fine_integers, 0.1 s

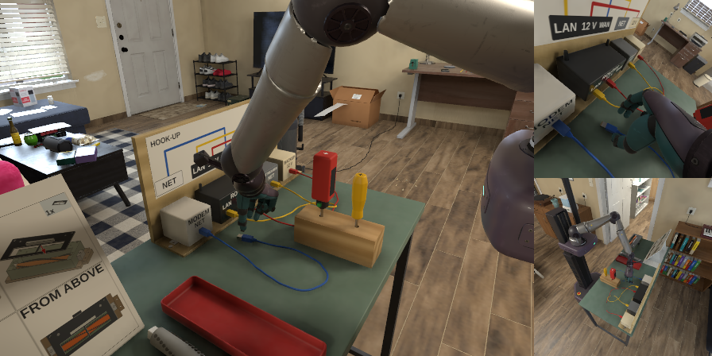R 599 32 821, 16 4 -99, 21 -98 0, 39, tips 15 20 124, 24 74 125, 6 74 126, -10 40 66, -21 39 60. Base. Camera 160 583 1261, 52 -74 -43, -82 -57 -2
59874,3215,82120,-30925,-3250,-2602,3895,1486,1973,12404,2391,7362,12525,619,7373,12563,-985,4034,6596,-2139,3908,5958,0,0,0

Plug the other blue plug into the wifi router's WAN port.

59873,3251,81546,-30924,-3244,-2601,3305,1486,2373,12404,2391,6862,12525,619,6773,12463,-989,4051,6592,-2125,3909,6007,6,8,0
